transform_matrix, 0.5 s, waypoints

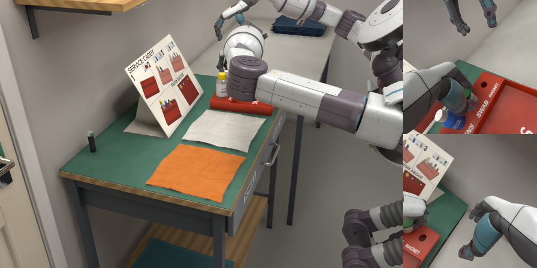R 781 -563 192, 0 0 -100, 100 7 0, 86, tips 22 4 154, 30 111 155, 6 111 154. L 739 -392 73, 0 -2 -100, -87 49 -1, 20, tips 21 -37 153, 30 -78 155, 6 -77 154. Base. Camera 329 1274 799, 27 -81 -51, -95 -30 -3
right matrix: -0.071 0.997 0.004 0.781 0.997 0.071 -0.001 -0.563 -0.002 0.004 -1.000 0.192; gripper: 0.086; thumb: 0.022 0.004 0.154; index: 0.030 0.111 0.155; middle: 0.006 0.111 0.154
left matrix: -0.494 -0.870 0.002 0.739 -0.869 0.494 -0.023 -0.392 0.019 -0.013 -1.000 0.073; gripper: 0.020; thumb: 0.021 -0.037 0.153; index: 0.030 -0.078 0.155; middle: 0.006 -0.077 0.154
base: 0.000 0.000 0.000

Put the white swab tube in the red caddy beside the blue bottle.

right matrix: -0.054 0.999 0.004 0.781 0.999 0.054 -0.001 -0.595 -0.001 0.004 -1.000 0.192; gripper: 0.087
left matrix: -0.494 -0.870 0.000 0.740 -0.869 0.494 -0.020 -0.392 0.017 -0.010 -1.000 0.080; gripper: 0.024; thumb: 0.021 -0.034 0.153; index: 0.030 -0.080 0.155; middle: 0.006 -0.080 0.154
